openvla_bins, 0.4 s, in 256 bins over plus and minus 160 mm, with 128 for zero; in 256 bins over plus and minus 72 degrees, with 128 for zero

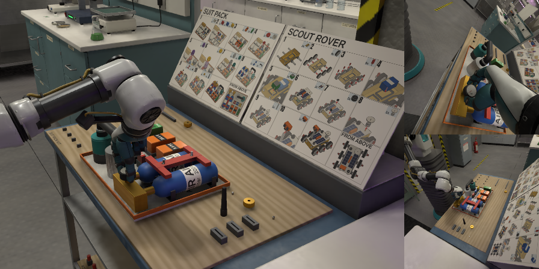R -164 82 945, 1 91 40, -41 -37 84, 28, tips 14 25 124, 24 67 125, 7 69 125, -10 43 56, -22 42 51. Base. Camera 535, 0 -91 -42

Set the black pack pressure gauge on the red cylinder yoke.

127 127 128 128 196 159 36 128 128 128 128 128 128 128 128 128 128 128 128 128 128 128 128 128 128
